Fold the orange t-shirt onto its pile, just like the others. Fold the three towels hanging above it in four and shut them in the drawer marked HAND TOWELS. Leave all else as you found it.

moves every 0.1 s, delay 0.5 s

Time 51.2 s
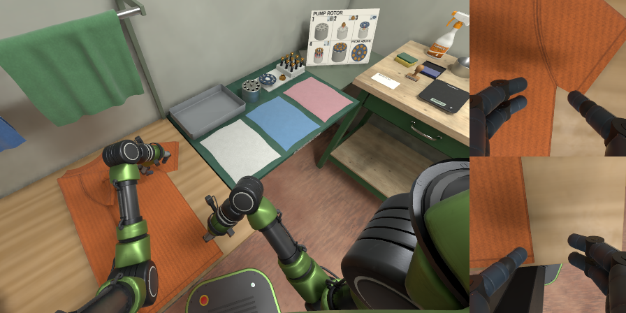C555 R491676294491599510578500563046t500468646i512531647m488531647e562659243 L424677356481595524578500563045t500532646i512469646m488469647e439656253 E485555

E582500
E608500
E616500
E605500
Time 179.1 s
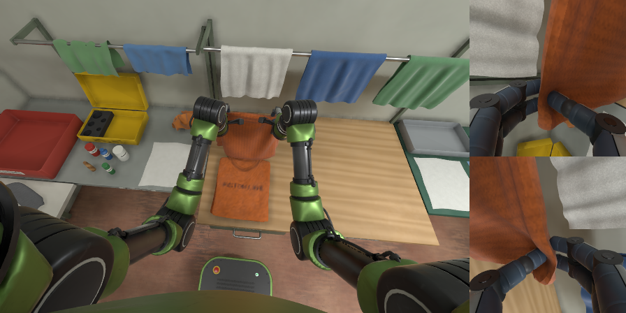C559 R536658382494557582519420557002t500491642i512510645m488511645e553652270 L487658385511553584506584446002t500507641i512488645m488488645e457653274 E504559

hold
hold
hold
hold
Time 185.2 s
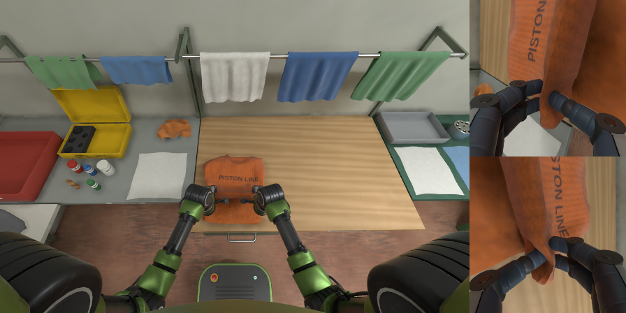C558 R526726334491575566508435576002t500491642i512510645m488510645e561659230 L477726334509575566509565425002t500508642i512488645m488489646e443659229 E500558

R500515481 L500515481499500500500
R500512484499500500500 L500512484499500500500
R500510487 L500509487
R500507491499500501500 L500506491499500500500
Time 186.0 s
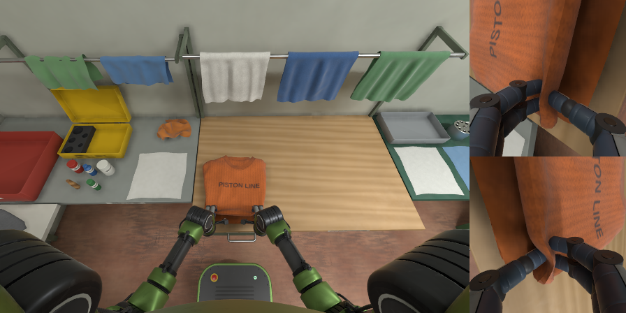C558 R526742317490578562507438578002t500491642i512510645m488510645e565657222 L477742316509578562508562422002t500508642i512488645m488489646e439657221 E500558

hold
hold
hold
hold
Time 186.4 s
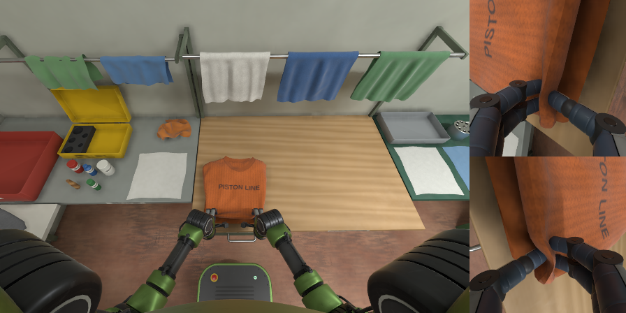C558 R526744314490578562508439579002t500491642i512510645m488510645e566657221 L477744314509578562508561421002t500508642i512488645m488489646e438657220 E500558

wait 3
R500500498501500500500 L500500498
R501501497 L499501497501500500500
R501502495503500500500 L499502495502500500500
R500502494504500500500 L500502494504500500500
R500502493505500500500 L500502493504499499500
R500502493504500500500m500485493 L500502492504499500500
R500501493503500500500t500511495i500490496m500490496 L500501493503499500500t500490495i500511495m500511495
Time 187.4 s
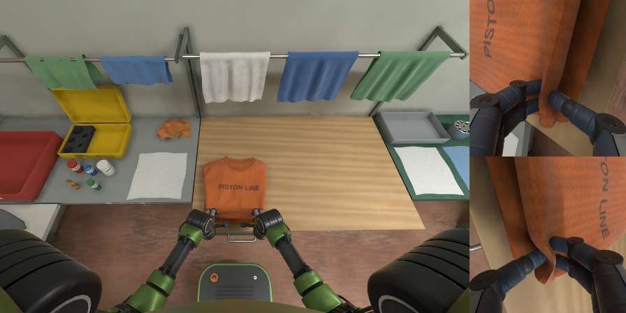C558 R526744314490578562507439579002t500491642i512510645m488510645e566657221 L477744314509578562508561421002t500508642i512488645m488489646e438657220 E500558

R500500495t500499501i500501500m500500499 L500500495502500500500t500502501i500501499m500501499
R500500496t500487503i500512502m500511502 L500500496t500515504i500491501m500490501
R500500497t500489503i500509502m500508502 Lt500512504i500493501m500493501
R500499498t500481502i500517501m500516501 L500499498t500520503i500485501m500484501
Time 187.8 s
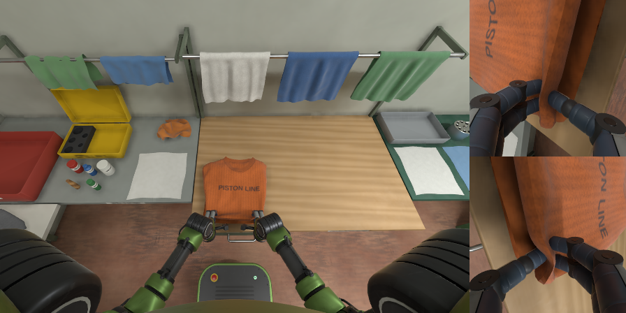C558 R526744313490575565507436576002t500491642i512510645m488510645e567656219 L477744312509576565508564424002t500508642i512488645m488489646e437656218 E500558

R500498498t500488501i500511500m500511500 L500498498t500512501i500489501m500489500
R500498497t500492500i500508500 L500498497t500508500i500492500m500492500
R500499496t500498500m500503500 L500499496t500501500
R500498494 L500498494
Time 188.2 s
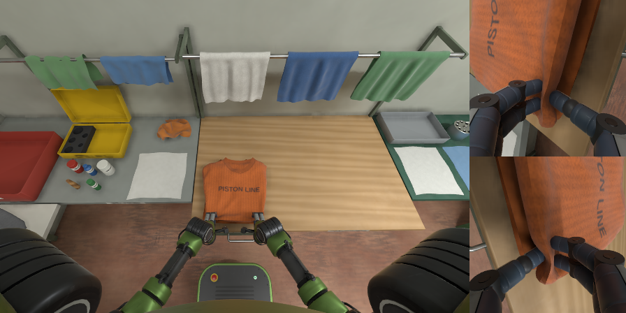C558 R526745311490574567507434574008t500488644i512513645m488513645e569656218 L477745311509574567509566425009t500512643i512486646m488486646e435656217 E500558

R500498491 L500498491
R500497487 L500497487
R500497483 L500497483
R501496481 L499496481
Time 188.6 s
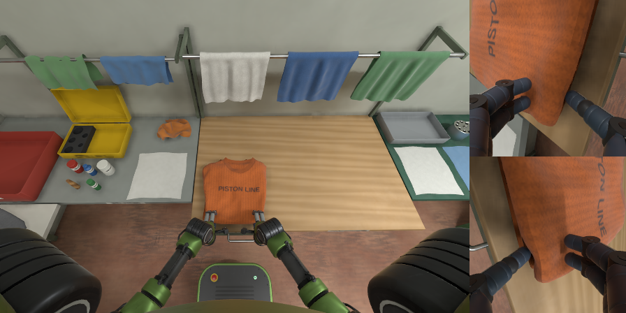C558 R526744310490574567507434574039t500471646i512527646m488527646e569655217 L477744310509574567509566425039t500529646i512473647m488473647e435655216 E500558

R501495482 L499495482
R501494485 L499494484
R501493487 L499493487
R502491489 L498491490
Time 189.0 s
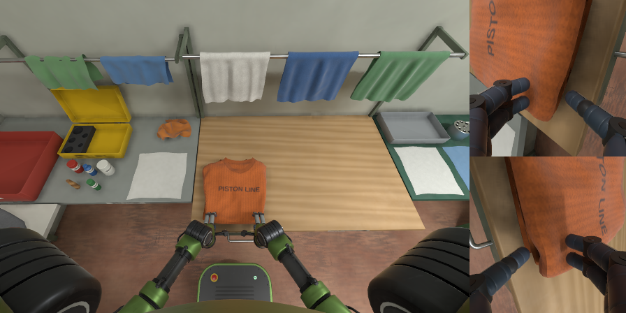C558 R526744307490574567507434574040t500471646i512528647m488528647e571655215 L477744307509574567509566425039t500529646i512472646m488472647e433655215 E500558

R503488490 L497488491
R504485492 L497485492
R504483492 L496483492
R505482493 L495481493
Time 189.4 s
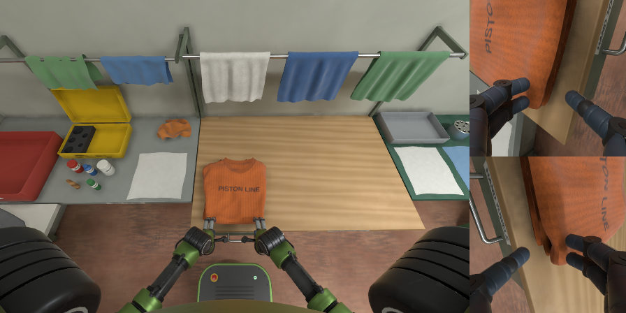C558 R526742302490574567507434574040t500471646i512528647m488528647e576653212 L477742301509574567509566425039t500529646i512472646m488472647e429653211 E500558

R505482494 L495482494
R504485497 L496485496
R502490498 L497490498
R501495499
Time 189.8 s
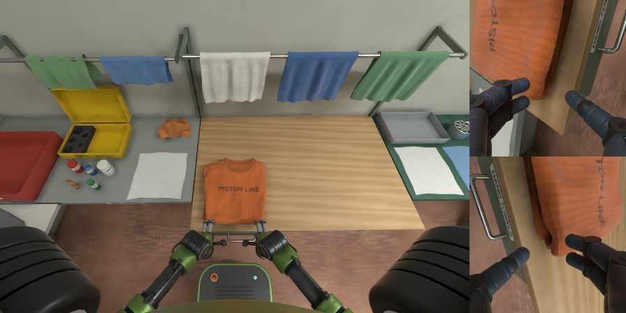C558 R527739298490574567507434574040t500471646i512528647m488528647e579651209 L476739298509574567509566425039t500529646i512472646m488472647e425651208 E500558

hold
hold
hold
hold
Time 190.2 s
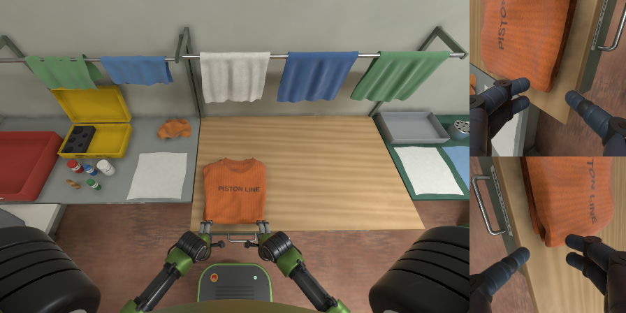C558 R529732296490574567507434574040t500471646i512528647m488528647e581649205 L474732296509574567509566425039t500529646i512472646m488472647e423649205 E500558

hold
R500500501
hold
L500500501
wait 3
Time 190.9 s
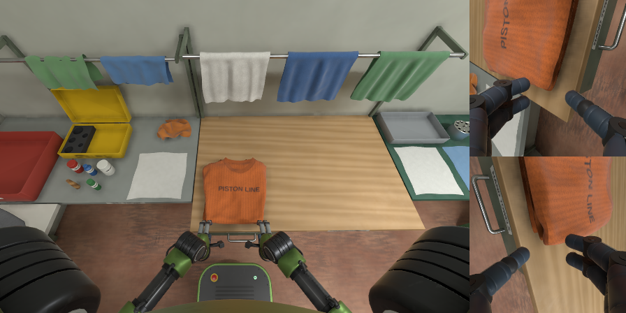C558 R529731296490574567507434574040t500471646i512528647m488528647e582649204 L474731295509574567509566425039t500529646i512472646m488472647e423649204 E500558

hold
hold
R500499500e501503499 Le499503499
Re502507498 Le498506498
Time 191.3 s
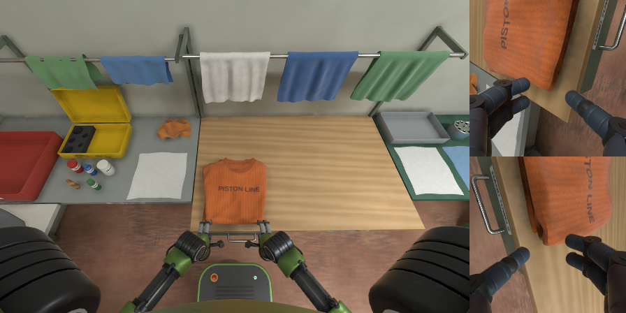C558 R529731296490574567507434574040t500471646i512528647m488528647e581649204 L474731296509574567509566425039t500529646i512472646m488472647e423649204 E500558

Re503510497 L500499499e497510497
Re503513497 Le497512496
Re503515496 L500499500e497515496
Re503517496 Le497517495
R500499500e503519496 Le497519495
Re504521496 Le497520495
Re503522496 Le497522496
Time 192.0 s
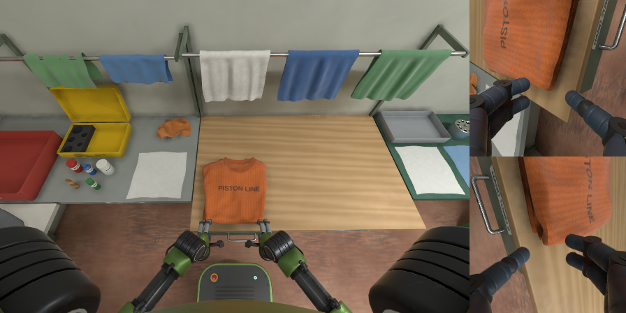C558 R529729296490574567507434574040t500471646i512528647m488528647e582649204 L474729296509574567509566425039t500529646i512472646m488472647e423649203 E500558

Re503523497 Le497522496
Re503523497 Le497523497
Re502523498 Le497523497
R500500500e502523498 Le498523498
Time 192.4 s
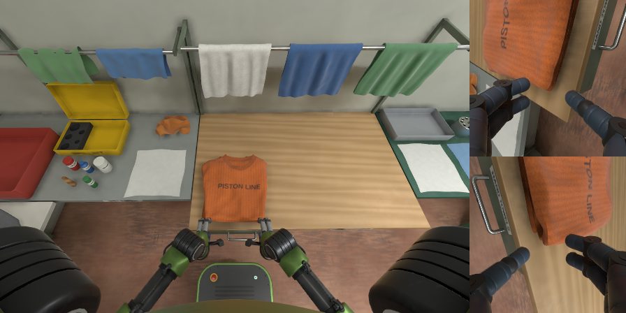C558 R529722296490574567507434574040t500471646i512528647m488528647e583647203 L474722296509574567509566425039t500529646i512472646m488472647e422647202 E500558

Re502523498 Le498523498
Re501524499 Le499523498
Re501522500 Le499522499
R500501500e501519500 Le499519500
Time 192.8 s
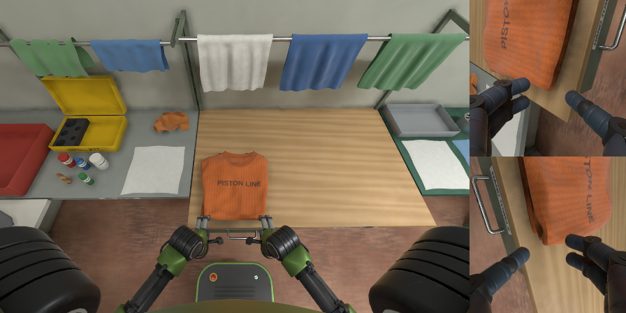C558 R529713296490574567507434574040t500471646i512528647m488528647e584647201 L474713296509574567509566425039t500529646i512472646m488472647e421647200 E500558

Re501515500 Le499515500
L500501500
Re500508500 Le500508500
hold
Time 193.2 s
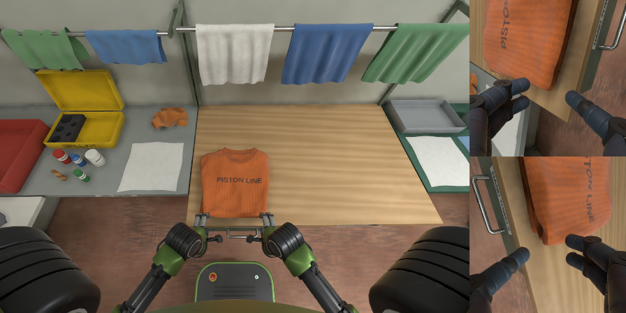C558 R529704296490574567507434574040t500471646i512528647m488528647e584646200 L474704296509574567509566425039t500529646i512472646m488472647e420646200 E500558

hold
hold
hold
R500500501500501501500 L500500502500499500500
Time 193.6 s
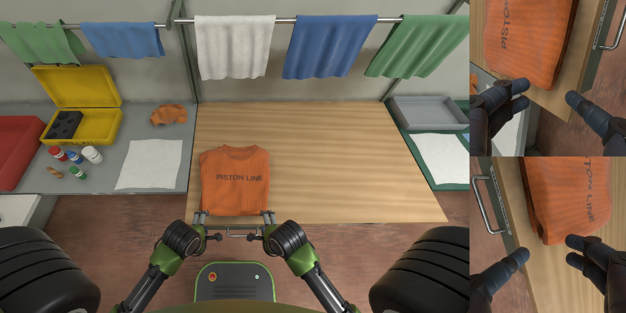C558 R529698296490574567507434574040t500471646i512528647m488528647e584646200 L474698296509574567509566425039t500529646i512472646m488472647e420646200 E500558

R501499503499502501500 L499498503499498499500
R502497506498504502500 L498497506498496498500
R504495509497506503500 L496495509497495497500
R506493513496508505500 L495493513496492495500
R507491517495510506500 L495491517495490494500
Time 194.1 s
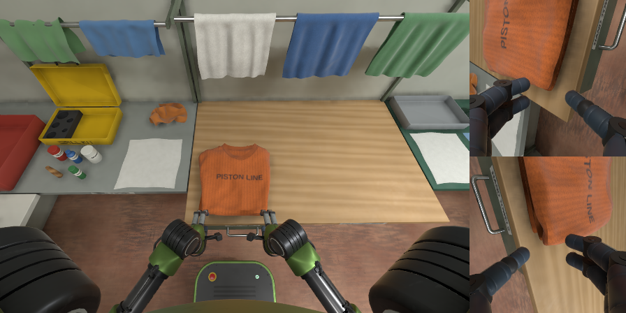C558 R529697296490574567507434574040t500471646i512528647m488528647e584646200 L474697296509574567509566425039t500529646i512472646m488472647e420646200 E500558

R508490521493512507500 L495490521493488493500
R509489524492514508500 L494489524492486492500
R510488528491516508500 L492488528491484492500
R511488530491517509500 L492488531491482491500
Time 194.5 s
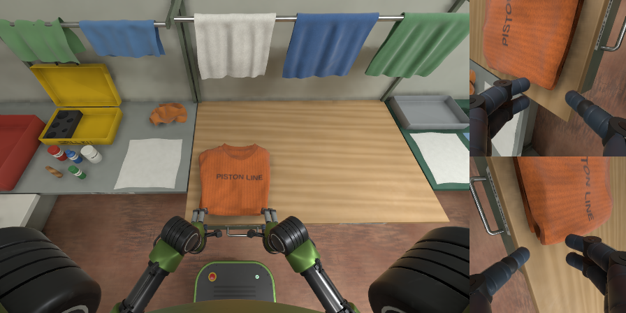C558 R530696297491575566512435575040t500471646i512528647m488528647e581647200 L473696297508575565513564425039t500529646i512472646m488472647e423647200 E500558

R511489532491518509500 L493489533491481491500
R511490533491518509500 L494490534491482491500
R509492534491518508500 L495492534491482492500
R509493534491518507500 L496493534492483493500
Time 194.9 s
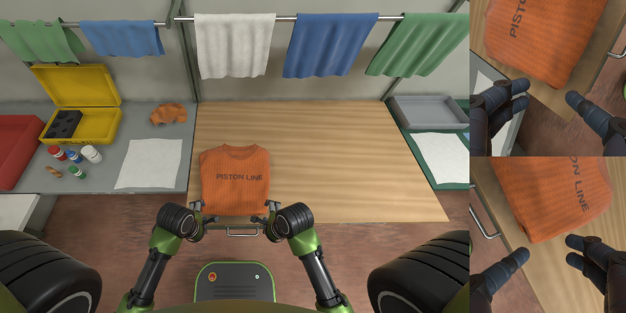C558 R533693304494579561528443577040t500471646i512528647m488528647e571651204 L471693304506579560529557423039t500529646i512472646m488472647e433651204 E500558

R508496535492517507500 L498495534492483493500
R507497535492517507500 L499496535492483493500
R506499535492517506500 L500498535492483494500
R506499535492517506500 L500499536492483494500
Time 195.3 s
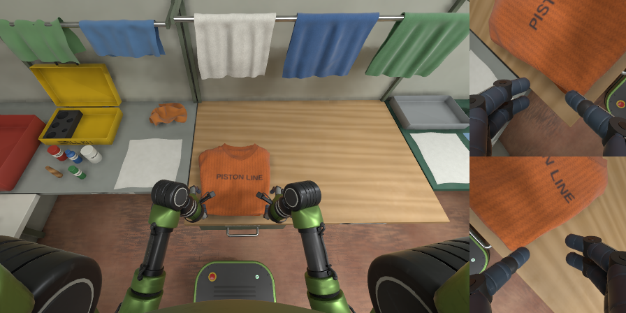C558 R536689313497584554548454575040t500471646i512528647m488528647e561656217 L469690314502585553549545426039t500529646i512472646m488472647e442656217 E500558

R506499536493517505500 L501500536493483495500
R506500537493517505500 L502501536493483495500
R505502537492517505500 L503502537493483495500
R505503537492517505500 L503503537492483495500
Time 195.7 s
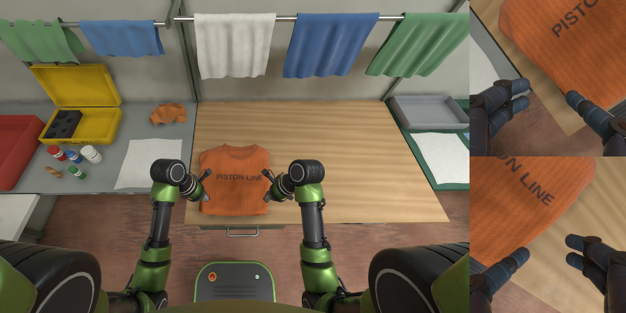C558 R540688327499590543569469566040t500471646i512528647m488528647e558659233 L468687327500590543570531435039t500529646i512472646m488472647e446659233 E500558

R504504538492517505500 L503504538492483495500
R504505539492517505500 L504505538492483495500
R504506540492517505500 L505506539493483495500
R504506539492517504500 L506506539493484496500
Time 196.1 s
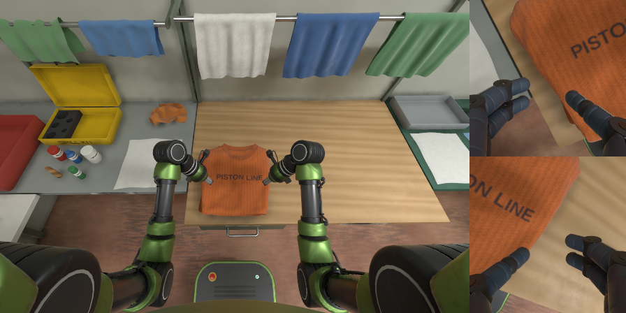C558 R542688340501594534583480552040t500471646i512528647m488528647e557659248 L468688340498594533584520449039t500529646i512472646m488472647e447659249 E500558

R503507537493516503500 L506507537493485497500
R502508535493515503500 L507508535493485497500
R501508531494513502500 L506508530494487497500
R501507526495511502500 L506507526495489498500
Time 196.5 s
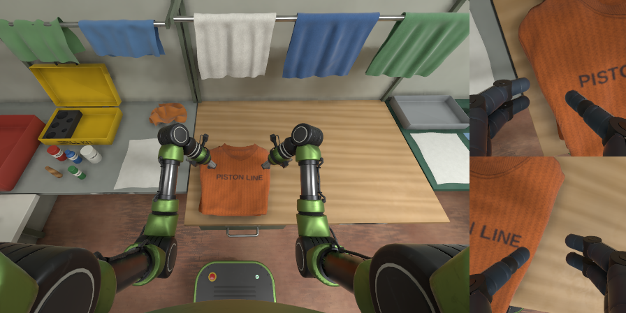C558 R543689352502597525592489537040t500471646i512528647m488528647e557656263 L469689352498597524593511464039t500529646i512472646m488472647e448656263 E500558

R500505521496509501500 L505505521496491499500
R500504516497507501500 L504504516497493499500
R500503511498505501500 L503503511499495499500
R500502507 L502502507499497499500
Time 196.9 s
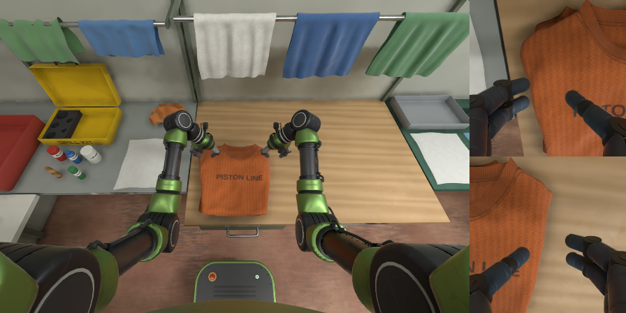C558 R544693367501599513599497515040t500471646i512528647m488528647e558651277 L471693367499599513599503485039t500529646i512472646m488472647e449651277 E500558

R500500503500502500500
L500500500500499500500
hold
R500499499
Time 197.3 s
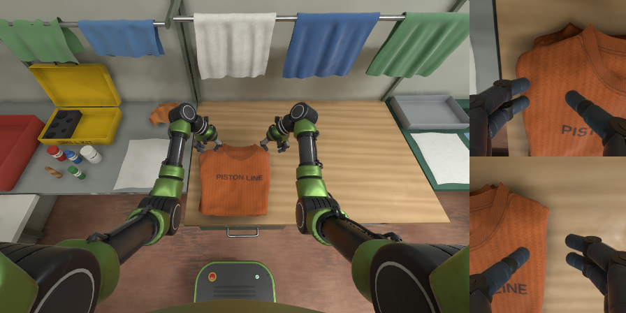C558 R545695376500600506600500503040t500471646i512528647m488528647e559646286 L473695375499600506600501497039t500529646i512472646m488472647e450646286 E500558

hold
hold
hold
hold
